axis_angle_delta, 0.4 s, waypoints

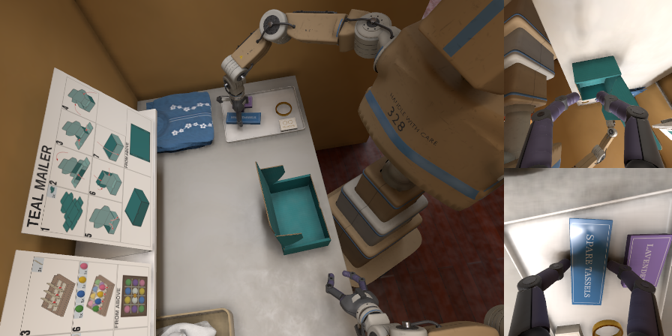R 335 -584 820, 0 0 -100, -58 -82 0, 56, tips 0 -35 146, 0 37 147. L 430 167 978, -13 -70 -70, 92 -34 17, 26, tips 0 21 146, 0 -21 147. Base. Camera 643 197 1942, -17 -43 -89, -85 52 -9

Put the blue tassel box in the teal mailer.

right position: 0.0 0.0 1.2; rotation: 0.92 -0.37 0.08 0.2; gripper: 3.5; thumb: 0.0 1.6 -0.3; index: 0.0 -2.1 -0.4
left position: 0.0 0.0 0.0; thumb: 0.0 0.0 0.0; index: 0.0 0.0 0.0
